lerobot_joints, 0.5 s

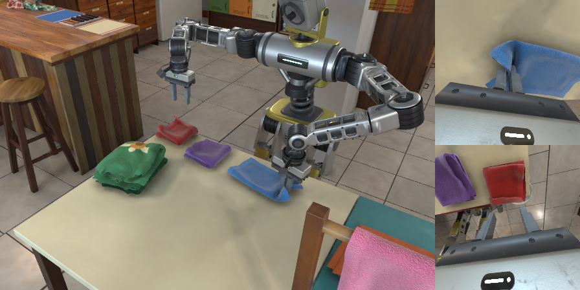R joints 75 90 -68 128 -86 95 35, 308 -358 991, 0 0 -100, 6 -100 0, 52. L joints 95 43 -115 109 -91 64 57, 407 158 865, -1 -9 -100, -12 -99 9, 7. Torso joints 414. Base. Camera 1286 510 1659, -68 -48 -56, -58 81 1
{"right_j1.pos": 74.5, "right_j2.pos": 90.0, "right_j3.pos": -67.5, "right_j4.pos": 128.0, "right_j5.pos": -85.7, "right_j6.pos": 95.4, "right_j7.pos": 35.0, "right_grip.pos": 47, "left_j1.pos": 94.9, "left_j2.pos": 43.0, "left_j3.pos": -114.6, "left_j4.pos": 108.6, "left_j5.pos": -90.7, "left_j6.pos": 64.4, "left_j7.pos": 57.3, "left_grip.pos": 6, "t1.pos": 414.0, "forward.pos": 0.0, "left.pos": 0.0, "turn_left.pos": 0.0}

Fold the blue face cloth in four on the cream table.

{"right_j1.pos": 74.5, "right_j2.pos": 90.0, "right_j3.pos": -67.5, "right_j4.pos": 128.0, "right_j5.pos": -85.7, "right_j6.pos": 95.4, "right_j7.pos": 34.9, "right_grip.pos": 47, "left_j1.pos": 98.7, "left_j2.pos": 39.2, "left_j3.pos": -112.7, "left_j4.pos": 110.6, "left_j5.pos": -88.7, "left_j6.pos": 70.1, "left_j7.pos": 62.7, "left_grip.pos": 5, "t1.pos": 414.1, "forward.pos": 0.2, "left.pos": 0.0, "turn_left.pos": 0.0}
